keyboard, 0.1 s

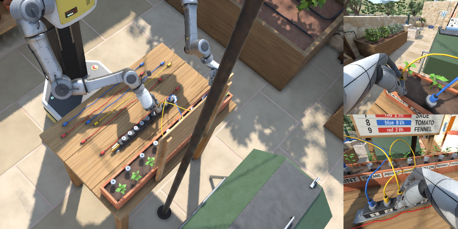R 116 1639 912, 55 82 16, 28 0 -96, 0, tips 18 40 122, 18 64 124, 7 48 67, -11 47 60. L 416 1578 1018, 0 81 -58, -100 -2 -3, 0, tips 18 -40 123, 19 -63 124, 7 -49 67, -11 -47 60. Base. Camera 1708, 10 88 47, 99 -11 0

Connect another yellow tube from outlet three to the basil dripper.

R> f1 s1 thumb 0 2 -2 index 1 -3 -3 L> f1
